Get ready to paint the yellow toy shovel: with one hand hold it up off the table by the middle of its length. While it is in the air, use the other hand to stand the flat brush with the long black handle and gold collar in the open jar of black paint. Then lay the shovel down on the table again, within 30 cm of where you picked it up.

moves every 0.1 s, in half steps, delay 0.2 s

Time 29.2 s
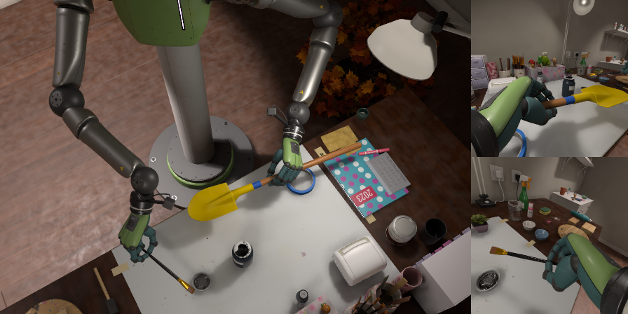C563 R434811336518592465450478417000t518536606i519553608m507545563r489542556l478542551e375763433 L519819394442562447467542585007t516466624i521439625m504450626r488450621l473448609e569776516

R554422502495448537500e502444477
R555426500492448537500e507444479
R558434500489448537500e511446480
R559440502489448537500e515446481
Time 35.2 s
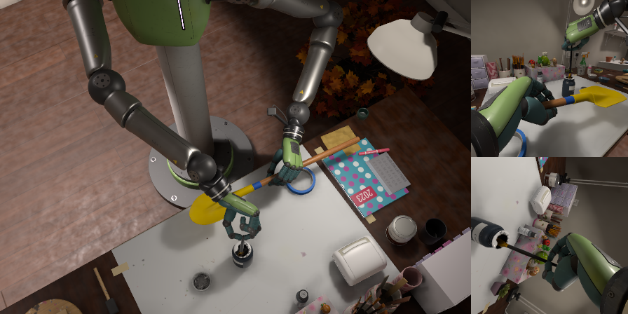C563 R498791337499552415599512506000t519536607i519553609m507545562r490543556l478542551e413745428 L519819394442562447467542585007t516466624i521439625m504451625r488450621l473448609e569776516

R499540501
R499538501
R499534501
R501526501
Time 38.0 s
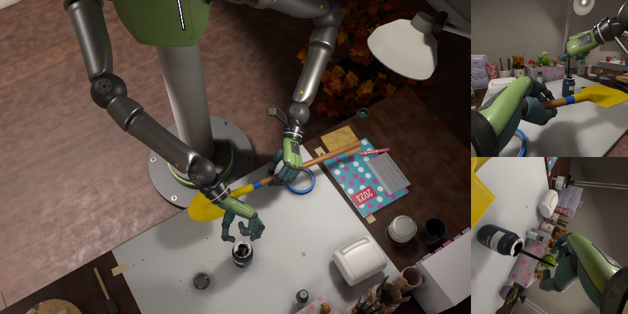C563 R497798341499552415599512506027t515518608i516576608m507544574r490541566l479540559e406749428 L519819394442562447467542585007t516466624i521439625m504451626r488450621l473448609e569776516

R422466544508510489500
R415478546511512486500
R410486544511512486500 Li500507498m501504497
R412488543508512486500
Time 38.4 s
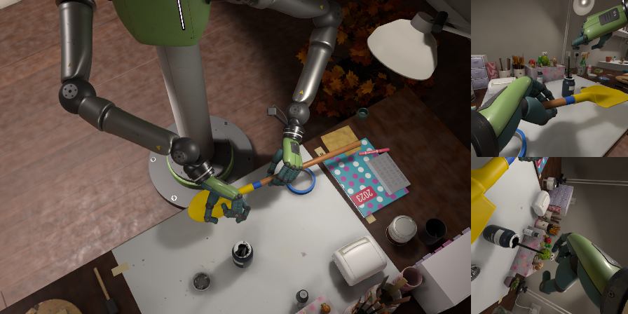C563 R483788351497557418600505500029t516517607i516577608m507544574r490541566l478539560e382753427 L519819394442562447467542585007t516466624i521439625m504451626r488450621l473448609e569776516

R415488543510512487500
R416486541511512486500
R423488537510510487500
R430492535508508489500
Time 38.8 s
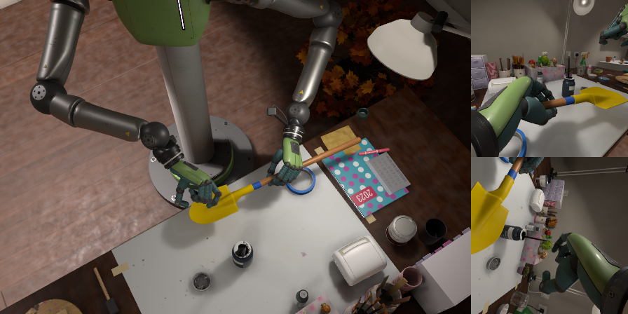C563 R464785360496562422599494491029t516517607i516577608m507544574r490541566l478539560e362758433 L519819394442562447467542585007t516466624i521439625m504451625r488450621l473448609e569776516

R441492530507508490500
R448494525507508493500
R457494519506506494500
R466494515504504496500
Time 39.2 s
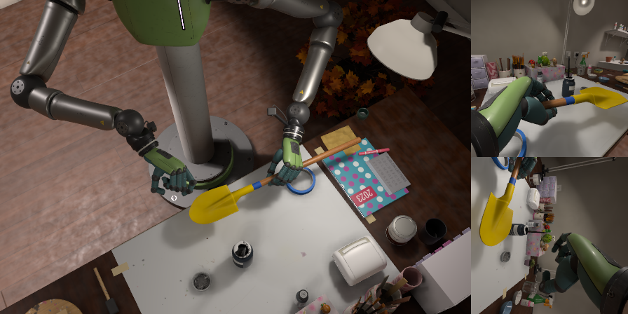C563 R450783368497567425598486484029t516517607i516577608m507544574r490541566l478539560e349760440 L519819394442562447467542585007t516466624i521439625m504451625r488450621l473448609e569776516

R482498510
hold
hold
L500504500
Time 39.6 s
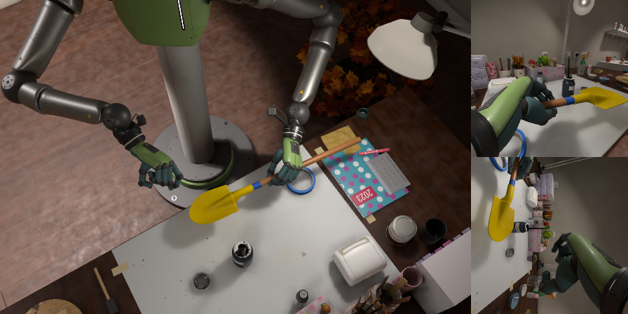C563 R444782371497568427597484481029t516517607i516577608m507544574r490541566l478539560e345760443 L519819394442562447467542585007t516466624i521439625m504451625r488450621l473448609e569776516

L501524501
L501548501499498499500
L499560501
L499562501500498500500e409576523
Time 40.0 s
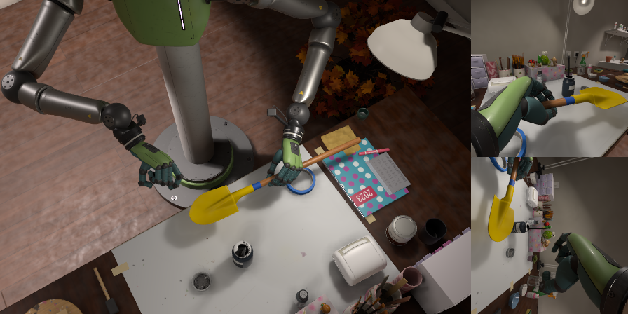C563 R444782370497568427597484481029t516517607i516577608m507544574r490541566l478539560e345760443 L519823394442562447467542585007t516466624i521439625m504451625r488450621l473448609e563783519

L501556501e417560515
L501546501e429546507
L500534503501500499500e451530502
L499524501e467518499
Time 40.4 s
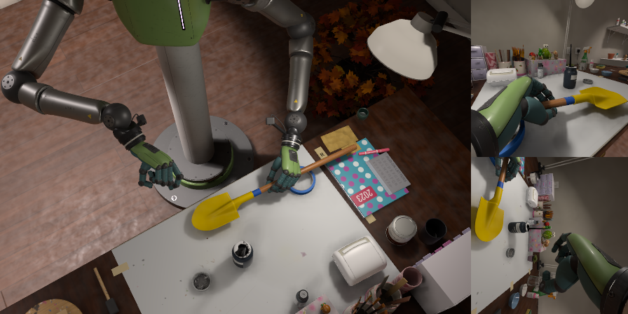C563 R444782370497568427597484481029t516517607i516577608m507544574r490541566l478539560e345760443 L519835394443562446466542584007t516466624i521439625m504451625r488450621l473448609e544797522

L500514500e484510499
Le496502499
hold
hold
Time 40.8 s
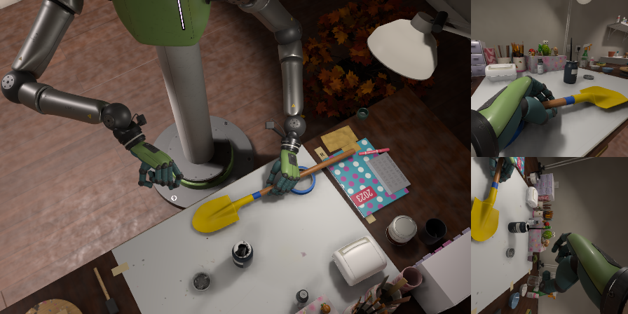C563 R444782371497568427597484481029t516517607i516577608m507544574r490541566l478539560e345760443 L519839394443562446467543584007t516466624i521439625m504451625r488450621l474448609e540799522

Lt501493498i500504499m500502499
Lt499500500i500501500m500501500l501500500
Lt500501500i500499500m500499500r500499500l500499500
Lt500501500i500498500m500498500r500498500l500498500
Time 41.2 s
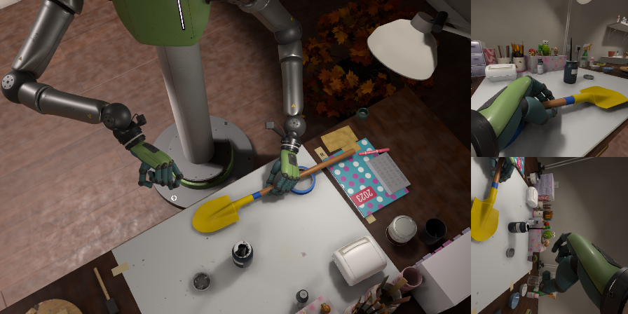C563 R444782371497568427597484481029t516517607i516577608m507544574r490541566l478539560e345760443 L519839394443562446467543584007t516466624i521438625m504450625r488450621l474449609e540799522

Lt500501500i500497500m500497500r500497500l499497500
Lt500502500i500497500m500497500r500496500l500496500
Lt500508500i500492500m500486500r500487501l499490500
Lt500510500m500480499r499478502l499488500
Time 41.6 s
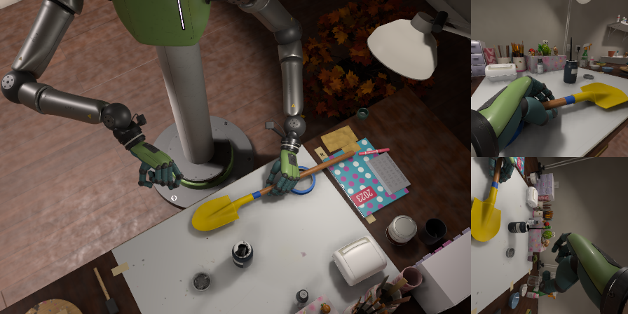C563 R444782370497568427597484481029t516517607i516577608m507544574r490541566l478539560e345760443 L519839394443563446467542584012t515469624i521436626m504448625r488449620l474446609e540799522

L500500500t500506500i500496500m500487500r500483500
Lt500501500i500501500r499492500l500491500
Lr499500500l500493500
Lr500501500
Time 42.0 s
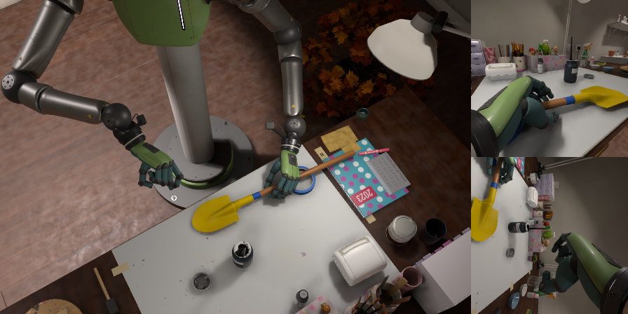C563 R444782370497568427597484481029t516517607i516577608m507544574r490541566l478539560e345760443 L519840394443563446467542584032t516477624i521429626m504430625r488429621l473434609e540799522

L499490504t500504500i500495500m500495500r500496500l499493500
L496472513t500510500i500490500m500490500r500490500l500491500
L492454514500498500500r500491500l500492500
L487438507500494503500l500495500
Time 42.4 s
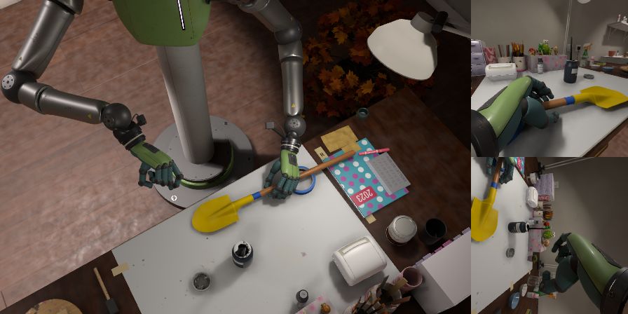C563 R444782370497568427597484481029t516517607i516577608m507544574r490541566l478539560e345760443 L519838395443563446467542584035t515478624i521428626m504428625r487427621l473425609e543797523

L483430498503490506500e638392452
L480434469506480511500e615402408
R499500499 L479440441510468515500t500501500i500498500m500498500r500499500l500498500e570438390
L481446427513464515500t500507500i500493500m500493500r500493500l500493500
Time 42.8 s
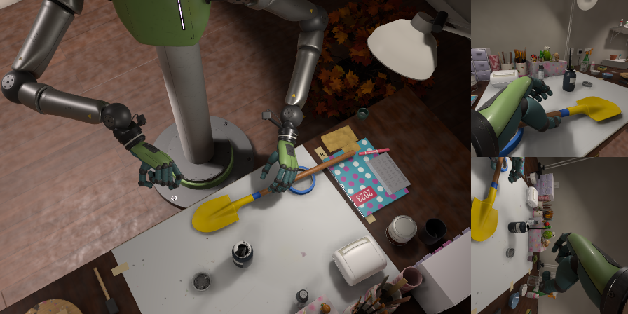C563 R444782370497568427597485481029t516517607i516577608m507544574r490541566l478539560e345760443 L516825396445562444460539583050t515486624i521421626m504421625r488420621l473418609e569778513

L481452424515462517500t500510500i500490500m500490500r500490500
L480452420515462517500r500492500
L476458418515462517500l500498500e451548415
L471480417515460517500l500498499e427562414
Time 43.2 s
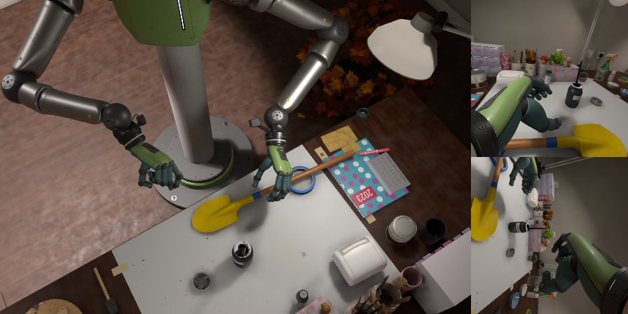C563 R444782370497568427597485481029t516517607i516577608m507544574r490541566l478539560e345760442 L512813380453561436435525572066t515493625i522413626m504413625r487412622l473411609e569778493

R500500500 L470506421515462517500l500498499e409566419
L470524433512466517500e408558431
L476534447510472513500
L481532459507478510500
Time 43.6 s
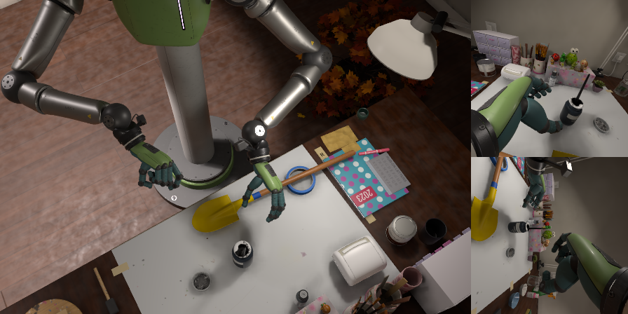C563 R444782370497568427597485481029t516517607i516577608m507544574r490541566l478539560e345760443 L506811362463563431416509553070t515496624i521411626m504411625r487410621l473412609e552791476

L485524469504484507500
L493512485503490503500
L498504496501496501500
hold
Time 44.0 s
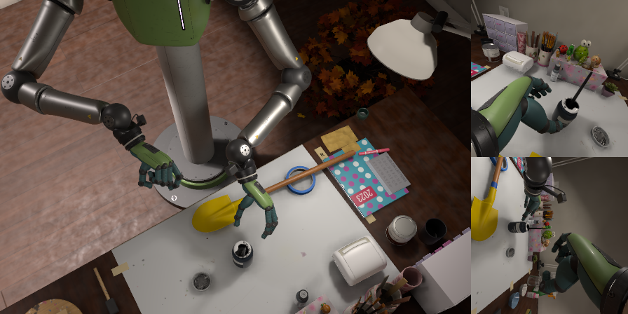C563 R444782370497568427597485481029t516517607i516577608m507544574r490541566l478539560e345760442 L502817354469564430409500540071t515496624i521411626m504411625r487410621l474412610e541796469

hold
L493510482
L484518462
L478522454
